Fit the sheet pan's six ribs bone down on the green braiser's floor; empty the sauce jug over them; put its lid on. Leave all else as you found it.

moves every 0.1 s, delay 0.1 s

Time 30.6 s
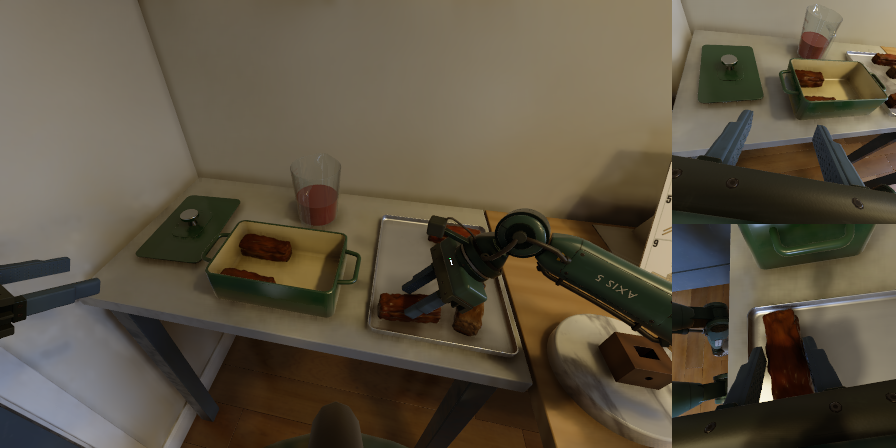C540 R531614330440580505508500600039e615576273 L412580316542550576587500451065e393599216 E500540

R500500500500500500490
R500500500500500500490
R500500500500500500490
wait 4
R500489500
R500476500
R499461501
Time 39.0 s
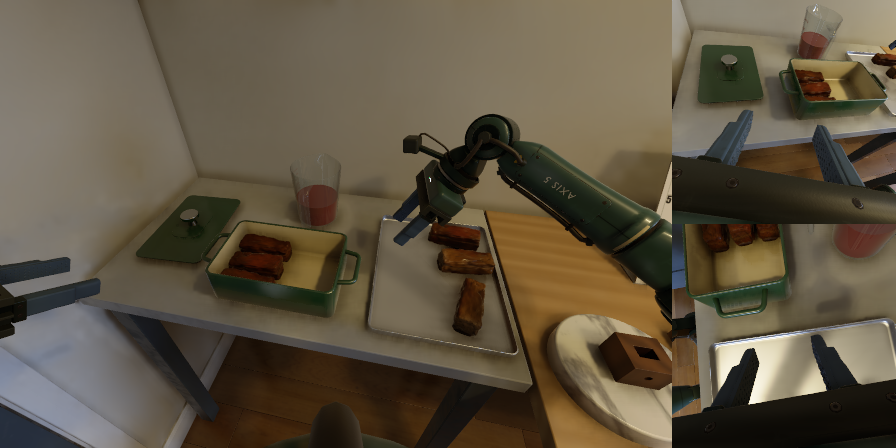C540 R534594357451587506513500599062e602565293 L412580316542550576587500451065e393599215 E500540

R553502501500499497500
R554502501499499497500
R553503501499499497504
R549502501500499497500
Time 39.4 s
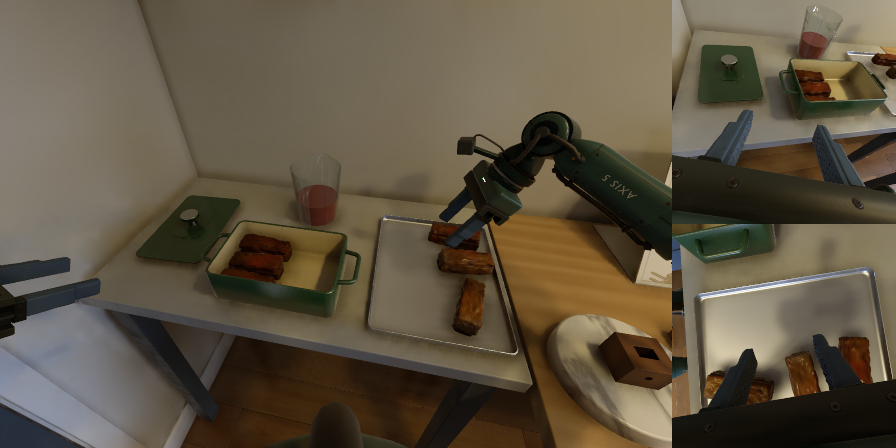C540 R555595357453588505511500599065e609563288 L412580316542550576587500451065e393599215 E500540

R543502500500499498500
R532501500500499498500
R520501500
R509501501
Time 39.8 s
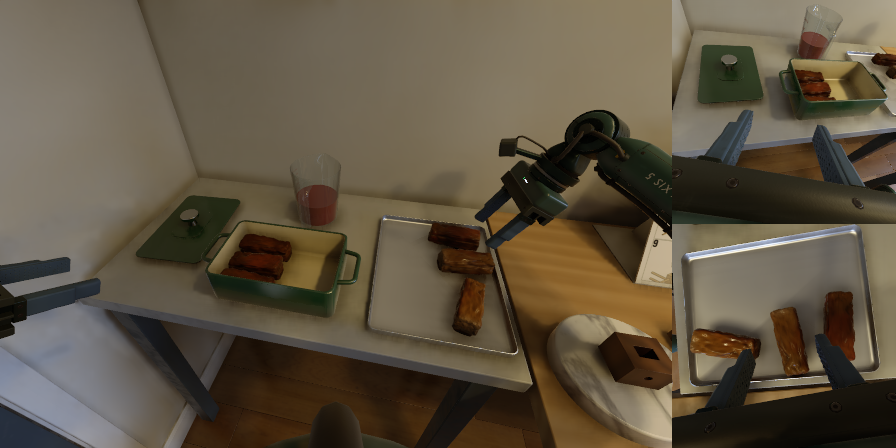C540 R572596357456590505509499600066e614561283 L412580316542550576587500451065e393599215 E500540

hold
R500500500
hold
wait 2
R495508501
